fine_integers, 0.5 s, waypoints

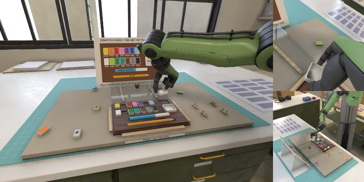R 371 -476 91, 20 -6 -98, -50 -86 -5, 25, tips 14 19 124, 15 73 125, 7 45 63, -10 43 56. Camera 210 36 337, 43 -79 -44, -87 -49 1
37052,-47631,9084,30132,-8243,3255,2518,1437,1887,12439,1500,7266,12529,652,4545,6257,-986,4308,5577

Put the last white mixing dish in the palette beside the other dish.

34855,-46393,7076,28073,-12870,3651,1058,1607,3192,12209,1689,5976,12323,655,4450,6338,-983,4221,5572
